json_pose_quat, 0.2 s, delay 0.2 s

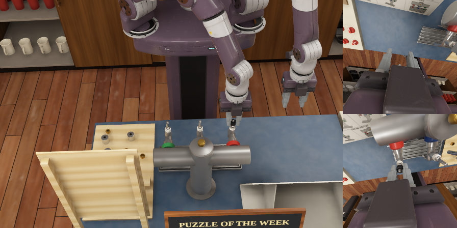R 385 120 271, 0 -1 -100, 0 -100 1, 19. L 352 316 317, -1 0 -100, -1 -100 0, 44. Base. Camera 1235 -33 1326, -64 -4 -76, 0 100 -5
{"right": {"position": [0.385, 0.120, 0.271], "rotation": [0.004, 1.000, -0.002, -0.001], "gripper": 0.019}, "left": {"position": [0.352, 0.316, 0.317], "rotation": [0.001, -1.000, 0.006, 0.003], "gripper": 0.044}, "base": [0.000, 0.000, 0.000]}

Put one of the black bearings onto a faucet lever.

{"right": {"position": [0.385, 0.121, 0.260], "gripper": 0.000}}
